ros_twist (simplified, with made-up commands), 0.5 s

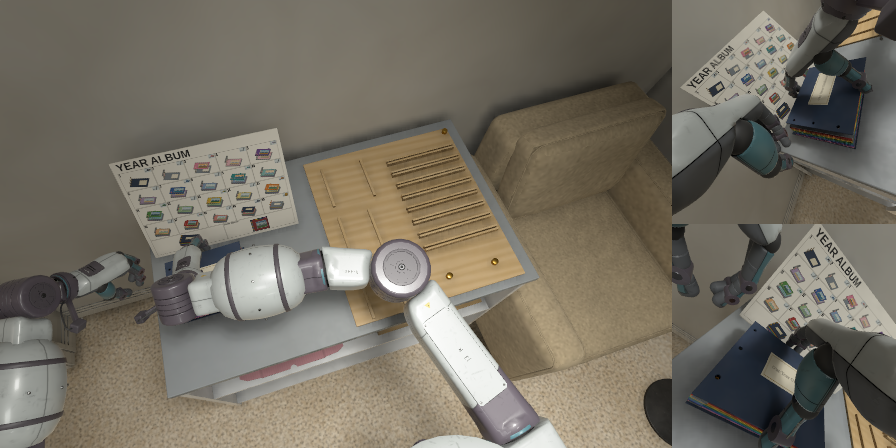R 767 343 83, 4 -16 -99, 100 2 4, 119, tips 22 -33 141, 31 136 149, 6 135 154. L 780 517 116, 0 -1 -100, -72 70 -1, 13, tips 21 -41 153, 30 -75 154, 6 -75 154. Base. Camera 341 113 1080, 42 -12 -90, -29 -96 0

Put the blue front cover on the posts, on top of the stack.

right_twist: {linear: {x: 0.000, y: -0.001, z: -0.006}, angular: {x: 0.02, y: 0.00, z: 0.02}}
right_gripper: {position: 0.119}
right_thumb: {thumb_x: 0.000, thumb_y: 0.000, thumb_z: 0.000}
right_index: {index_x: 0.000, index_y: 0.000, index_z: 0.000}
right_middle: {middle_x: 0.000, middle_y: 0.000, middle_z: 0.000}
left_twist: {linear: {x: 0.000, y: 0.000, z: 0.000}, angular: {x: 0.00, y: 0.00, z: 0.00}}
left_gripper: {position: 0.014}
left_thumb: {thumb_x: 0.000, thumb_y: 0.000, thumb_z: 0.000}
left_index: {index_x: 0.000, index_y: 0.000, index_z: 0.000}
left_middle: {middle_x: 0.000, middle_y: 0.000, middle_z: 0.000}
cmd_vel: {linear: {x: 0.000, y: 0.000}, angular: {z: 0.000}}
